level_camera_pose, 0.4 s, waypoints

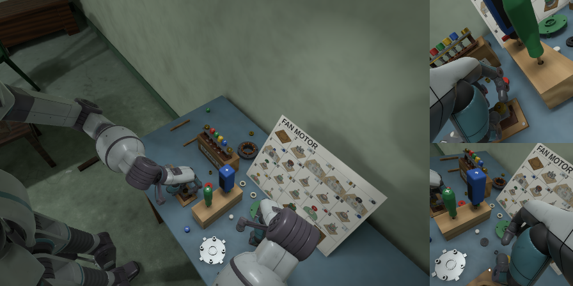R 101 798 298, -29 95 -10, 31 20 93, 8, tips 24 38 133, 26 78 136, 9 54 92. L -130 948 510, 0 100 1, -80 1 -60, 0, tips 12 -42 133, 39 -70 135, 9 -56 87. Base. Camera 999, -1 79 62, 100 2 0
R525700325471595490531520593008t500500500i500500500m500500500 L467737377500600501420501440000t500500500i500500500m500500500 B500500500

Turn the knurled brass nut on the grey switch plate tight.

Rt500499500m500500499 L467737378500600501420501440011t510507500i491491500
